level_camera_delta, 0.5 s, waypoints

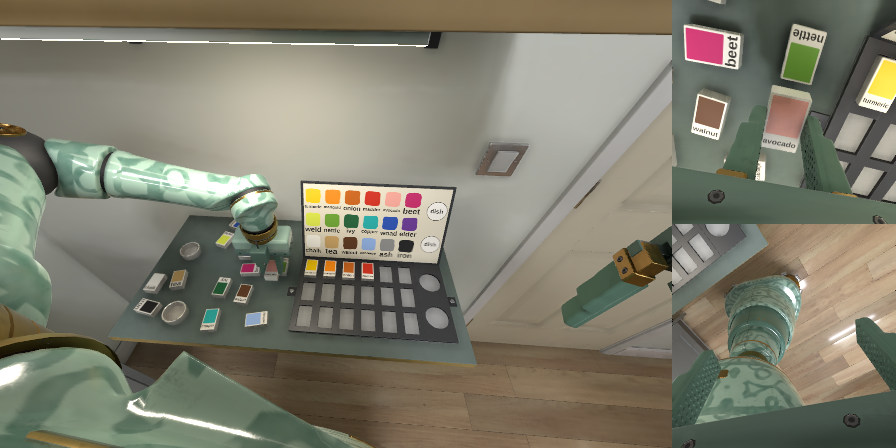R 274 220 77, 0 100 0, 91 0 -41, 110. L -150 496 337, -1 100 0, 100 1 -2, 29. Base. Head 24 46. Camera 566, 0 72 69, 100 0 0

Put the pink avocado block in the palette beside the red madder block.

R500500500500500500500 L706501517500504499472 B500500500 E499500
